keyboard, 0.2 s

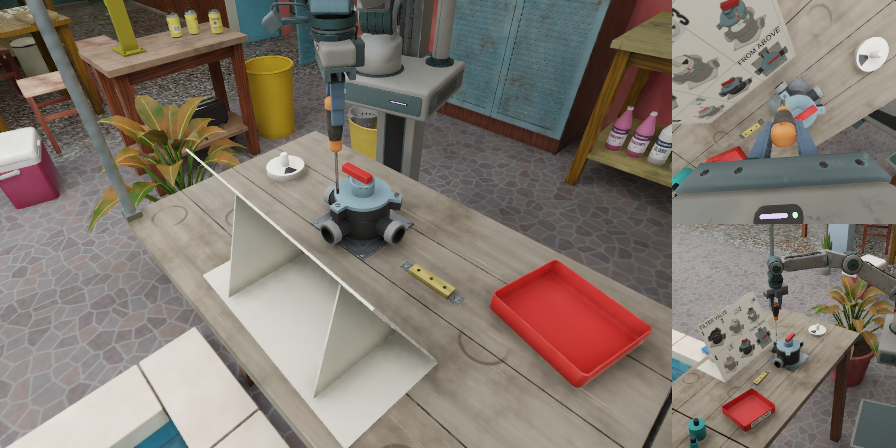R -10 292 632, 0 100 0, -16 0 99, 30. Camera 581, -2 65 76, 100 3 0

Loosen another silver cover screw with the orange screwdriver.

> s1 e25 x10
